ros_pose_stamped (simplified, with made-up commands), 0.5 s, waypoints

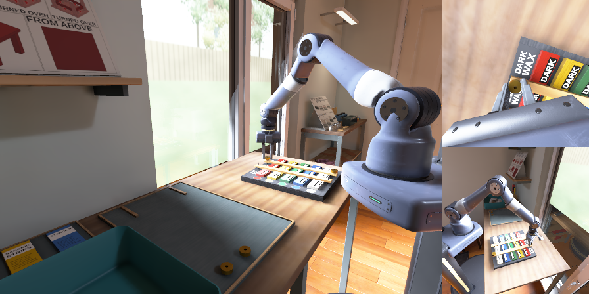R 284 -507 63, 0 0 -100, -99 15 0, 25. Base. Camera 589 591 395, -7 -97 -24, -100 7 -1
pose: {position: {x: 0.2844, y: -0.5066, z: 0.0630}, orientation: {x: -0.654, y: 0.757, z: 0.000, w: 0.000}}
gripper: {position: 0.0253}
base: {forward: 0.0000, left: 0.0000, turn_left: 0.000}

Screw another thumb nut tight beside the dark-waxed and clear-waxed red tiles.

pose: {position: {x: 0.2837, y: -0.5066, z: 0.0623}, orientation: {x: -0.141, y: 0.990, z: 0.000, w: 0.000}}
gripper: {position: 0.0153}
